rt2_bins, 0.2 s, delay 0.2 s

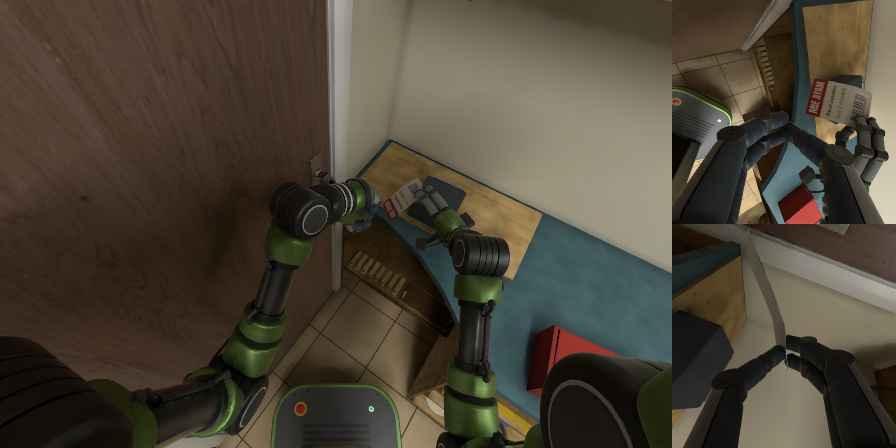R 564 -210 187, 93 34 -13, -3 44 90, 0, tips 0 -6 145, 12 7 146, -12 7 146. L 486 -66 203, 29 -31 -91, 51 -75 42, 0, tips 0 4 144, 12 -4 146, -12 -5 146. Base. Head 0 57. Camera 102 0 778, 54 0 -84, 0 -100 0

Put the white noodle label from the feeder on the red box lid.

0 127 129 128 129 127 128 255 128 128 128 128 128 128 128 128 128 128 128 128 128 128 128 255 128 128 128 128 128 128 128 128 128 128 128 128 128 128
